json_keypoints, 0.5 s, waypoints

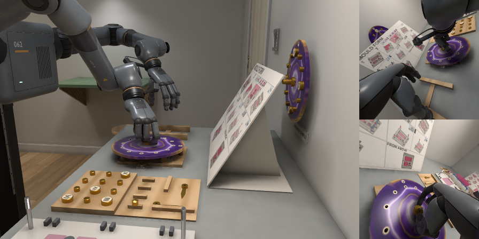R 525 -80 29, 0 -2 -100, 59 -81 2, 9, tips 14 28 108, 25 62 110, 6 45 64, -14 42 57. L 507 156 101, -1 0 -100, -80 60 0, 82, tips 17 3 124, 28 -96 124, 6 -96 125, -17 -96 121. Base. Camera 765 -876 313, -17 95 -25, 98 18 0
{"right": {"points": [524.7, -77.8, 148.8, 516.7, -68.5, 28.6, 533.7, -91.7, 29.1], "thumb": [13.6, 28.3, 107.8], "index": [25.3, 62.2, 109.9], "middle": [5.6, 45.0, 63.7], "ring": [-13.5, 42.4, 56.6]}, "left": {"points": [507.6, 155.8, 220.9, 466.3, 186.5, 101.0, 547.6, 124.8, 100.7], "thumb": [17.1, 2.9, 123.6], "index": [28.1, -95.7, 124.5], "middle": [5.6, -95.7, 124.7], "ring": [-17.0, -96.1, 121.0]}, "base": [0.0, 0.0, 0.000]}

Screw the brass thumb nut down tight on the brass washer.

{"right": {"points": [524.8, -75.7, 148.7, 515.9, -65.1, 28.5, 534.5, -90.9, 29.0], "thumb": [12.5, 26.3, 107.8], "index": [25.4, 64.7, 110.0], "middle": [5.6, 45.0, 63.6], "ring": [-13.4, 42.5, 56.5]}, "left": {"points": [507.6, 156.4, 220.8, 466.3, 187.0, 101.0, 547.6, 125.3, 100.7], "thumb": [17.0, 2.1, 123.8], "index": [28.0, -95.9, 124.5], "middle": [5.6, -95.9, 124.7], "ring": [-17.1, -95.9, 121.0]}}
